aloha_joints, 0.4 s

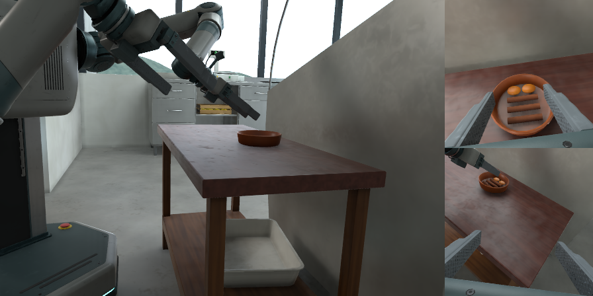R joints 54 20 -27 113 -106 88 -14, 615 1 632, 25 78 -57, 97 -24 9, 128. L joints -55 131 36 138 -136 93 136, 567 431 549, 58 58 -57, 71 -71 0, 84. Torso joints 397. Camera 1010 -559 625, -47 86 -17, 87 48 3
[-0.953, 2.293, 0.627, 2.400, -2.374, 1.631, 2.382, 0.66, 0.944, 0.351, -0.466, 1.979, -1.843, 1.543, -0.236, 1.00, 0.397]

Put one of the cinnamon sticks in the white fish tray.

[-0.939, 2.290, 0.634, 2.402, -2.361, 1.631, 2.370, 0.66, 0.956, 0.348, -0.463, 1.975, -1.838, 1.552, -0.230, 1.00, 0.380]
